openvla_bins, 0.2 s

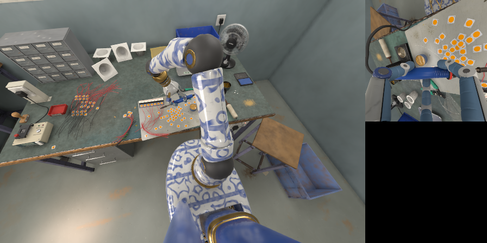R -13 -134 749, 48 46 75, -74 -24 63, 43, tips 0 -36 146, 33 15 147, -13 8 147. Base. Camera 1481, 0 -49 -87

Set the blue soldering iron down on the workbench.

159 150 123 127 99 130 50 128 128 128 128 128 128 128 128 128 128 128 128
